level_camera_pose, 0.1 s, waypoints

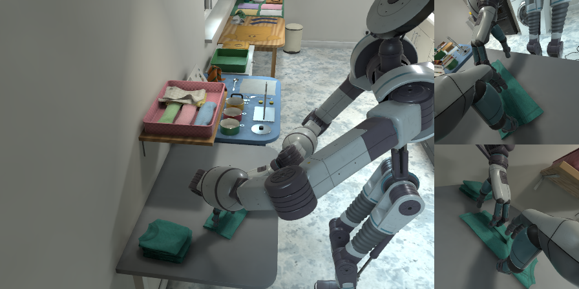R 135 1079 1206, -18 98 -4, -98 -18 12, 72, tips 21 12 153, 30 104 155, 6 104 155. L 16 1098 1110, -3 100 -6, -62 -7 -78, 85, tips 21 -6 153, 30 -110 155, 6 -111 154. Base. Camera 1892, -1 56 83, 100 1 0
R534770552482598496402482512072t500500500i500500500m500500500 L504774527497600494438493422085t500500500i500500500m500500500 B500500500

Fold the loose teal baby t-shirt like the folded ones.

R530771560488599499404489527072t500501500 L506775531498600496432496427084m500501500
